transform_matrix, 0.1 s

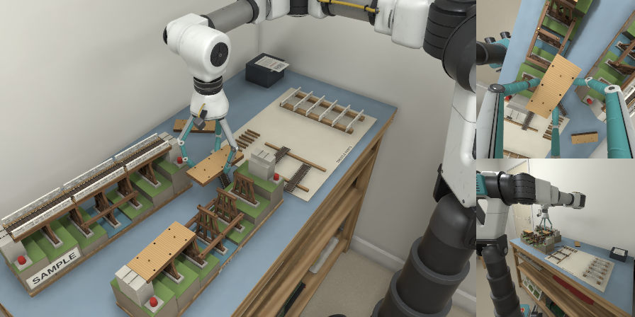R 493 -248 178, 0 -1 -100, 69 -72 0, 77, tips 0 -43 200, 39 25 200, -39 22 199. Base. Camera 500 480 817, -7 -75 -66, -100 9 0
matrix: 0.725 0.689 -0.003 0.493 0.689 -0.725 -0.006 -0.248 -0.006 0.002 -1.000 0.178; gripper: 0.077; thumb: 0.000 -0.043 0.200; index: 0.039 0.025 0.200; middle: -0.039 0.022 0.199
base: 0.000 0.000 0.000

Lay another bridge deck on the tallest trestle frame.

matrix: 0.681 0.732 -0.004 0.509 0.732 -0.681 0.004 -0.178 0.000 -0.005 -1.000 0.180; gripper: 0.062; thumb: 0.000 -0.035 0.199; index: 0.038 0.021 0.200; middle: -0.034 0.014 0.199
